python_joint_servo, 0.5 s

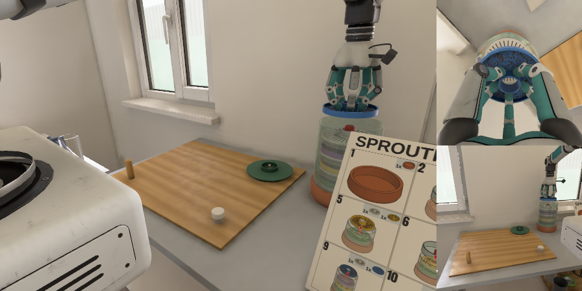R joints 5 60 44 0 76 -95, 786 -68 269, 0 0 -100, 0 100 0, 36, tips 0 -25 147, 24 -8 146, 16 22 146, -16 21 147, -24 -8 146. Torso joints 734. Base. Camera 81 -272 434, 67 64 -36, 67 -74 -6
arm.servo_j([0.095, 1.049, 0.768, 0.003, 1.326, -1.665])
arm.gripper.move(0.036)
arm.move_thumb(0.000, -0.025, 0.147)
arm.move_index(0.024, -0.008, 0.146)
arm.move_middle(0.016, 0.022, 0.146)
arm.move_ring(-0.016, 0.021, 0.147)
arm.move_little(-0.024, -0.008, 0.146)
torso.move(0.734)
base.move(0.000, 0.000, 0.000)

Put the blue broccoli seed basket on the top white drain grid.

arm.servo_j([0.102, 1.076, 0.755, 0.000, 1.307, -1.672])
arm.gripper.move(0.021)
arm.move_thumb(0.000, -0.013, 0.141)
arm.move_index(0.011, -0.004, 0.140)
arm.move_middle(0.005, 0.009, 0.139)
arm.move_ring(-0.005, 0.008, 0.139)
arm.move_little(-0.009, -0.003, 0.139)
